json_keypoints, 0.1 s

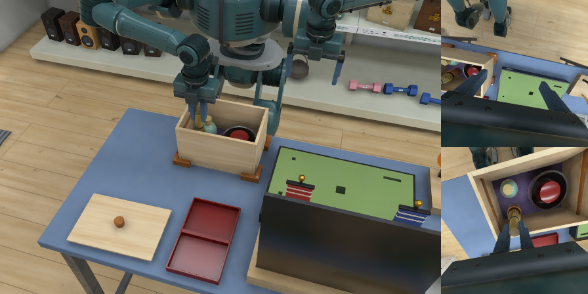R 422 19 930, 0 0 -100, -2 100 0, 19. L 280 291 1022, 0 0 -100, 0 100 0, 110. Base. Camera 1157 332 1666, -64 -22 -74, -31 95 -2
{"right": {"points": [421.2, 19.1, 1049.8, 422.0, -0.2, 929.8, 421.3, 38.4, 929.8]}, "left": {"points": [280.3, 290.6, 1141.9, 280.3, 355.6, 1021.9, 280.3, 225.6, 1021.9]}, "base": [0.0, 0.0, 0.000]}

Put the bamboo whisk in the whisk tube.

{"right": {"points": [421.3, 19.0, 1039.8, 421.9, 8.8, 919.8, 421.5, 29.3, 919.8]}, "left": {"points": [280.3, 290.5, 1141.9, 280.3, 355.5, 1021.9, 280.3, 225.5, 1021.9]}, "base": [-0.1, -0.1, 0.000]}
